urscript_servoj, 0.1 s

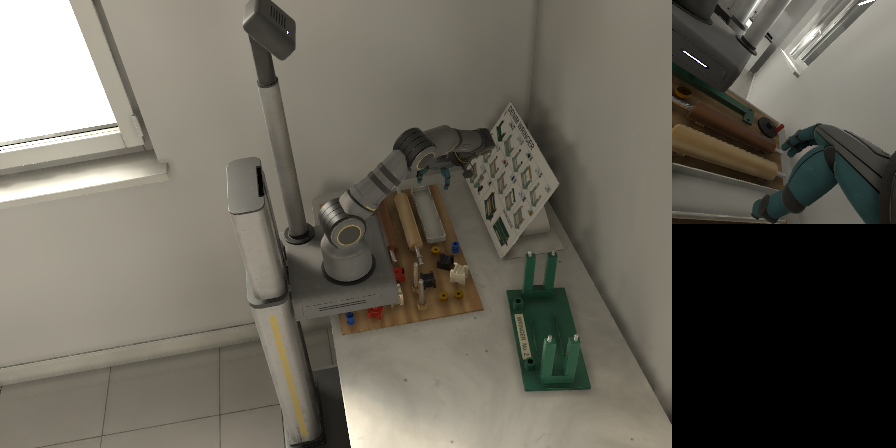R joints -12 49 23 78 23 84 -129, 362 278 903, -17 8 -98, -87 45 19, 68, tips 13 -1 104, 18 79 105, 3 80 105. Torso joints 540. Base. Camera 2 -1339 2283, 2 74 -67, 98 -14 -12
servoj([-0.2095, 0.8562, 0.4039, 1.3622, 0.3951, 1.4581, -2.2524])
rq_move(40)
set_thumb([0.013, -0.001, 0.104])
set_index([0.018, 0.079, 0.105])
set_middle([0.003, 0.080, 0.105])
set_torso([0.540])
set_base([0.000, 0.000, 0.0000])

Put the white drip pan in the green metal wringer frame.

servoj([-0.3953, 1.1867, 0.4056, 1.0220, 0.1970, 1.6262, -2.4113])
rq_move(41)
set_base([0.000, 0.000, -0.0002])
